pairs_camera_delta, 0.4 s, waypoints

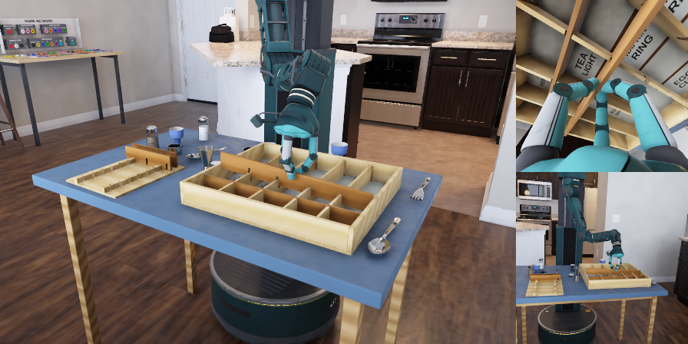R 86 -1 939, -1 93 36, 52 -30 80, 0, tips 0 -13 153, 5 3 149, -5 3 151. Base. Camera 415, 1 -93 -36

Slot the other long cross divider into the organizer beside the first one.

position x=-1 y=+25 z=+11 rotation rx=+0.1 ry=+0.0 rz=+0.1 grip=+38 thumb thumb_x=+0 thumb_y=+33 thumb_z=-23 index index_x=-31 index_y=-18 index_z=-31 middle middle_x=+34 middle_y=-20 middle_z=-35 | base forward=+0 left=+0 turn_left=+0.0
